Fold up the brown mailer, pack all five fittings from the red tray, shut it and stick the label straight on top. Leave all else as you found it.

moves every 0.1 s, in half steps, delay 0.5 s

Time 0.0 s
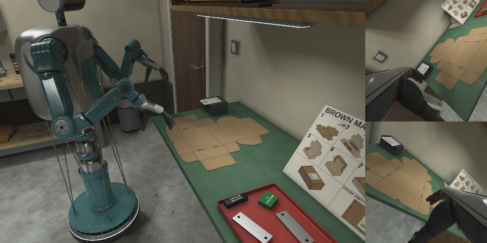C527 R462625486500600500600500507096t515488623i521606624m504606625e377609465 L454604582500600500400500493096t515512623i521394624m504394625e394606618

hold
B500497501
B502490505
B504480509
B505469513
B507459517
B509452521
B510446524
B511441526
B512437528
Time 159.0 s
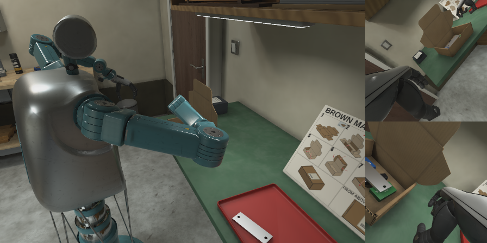C527 R512638473500600500591500540030t516515607i516578607m506543574e510591392 L413622574505600501402505482060t515490624i521416625m504415625e324544553

R535508388500492500500
R536510386500492500500t500499501
R537510383500492500500
R537508383500492500500
R535508384501492502500t500499500
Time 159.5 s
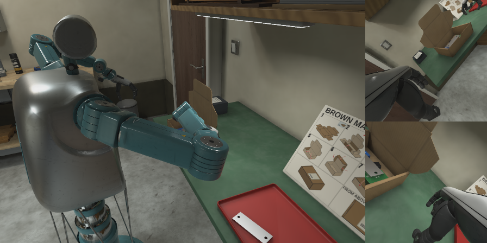C527 R518640454500600500589500545043t515507620i515587621m506543574e505587370 L413622574505600501402505482060t515490624i521416625m504415625e324544553

R535510384501492502500
R538510385500492500500
R538508385500490500500e438464459
R536508386500490500500
R535508390500492500500
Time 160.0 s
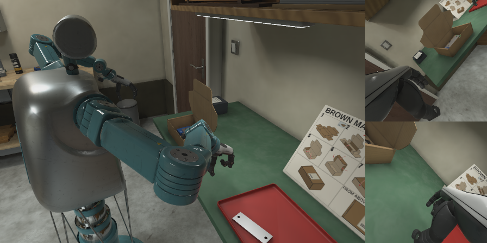C527 R527642424500600500585500552044t515506621i515588621m506543574e487574343 L413622574505600501402505482060t515490624i521416625m504415625e324544553

R532508398498494501500
R528506415499494498500
R522504434499494498500
R513504456
R506502481
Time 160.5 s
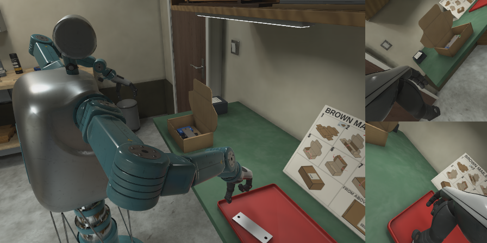C527 R536644397500600500581500558044t515506621i515588621m506543574e474566334 L413622574505600501402505482060t515490624i521416625m504415625e324544553

hold
hold
R507524506
R511548513
R511556511
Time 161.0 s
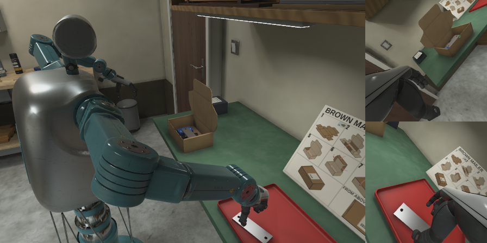C527 R542646379500600500579500561044t515506621i515588621m506543574e470562332 L413622574505600501402505482060t515490624i521416625m504415625e324544553

R507546506
R512526510500500500500
R522508517
R527500520t499500500
R524498519
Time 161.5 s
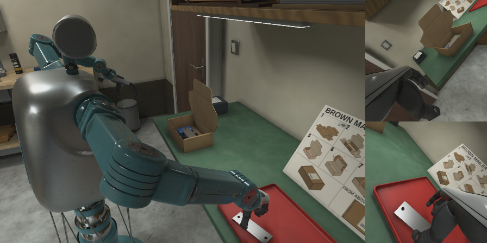C527 R543652381500600500579500561044t515506621i515588621m506543574e473564333 L413622574505600501402505482060t515490624i521416625m504415625e324544553

R514486510t499501500
R503476501
R497480499t501500500
R497492499t501500500
hold
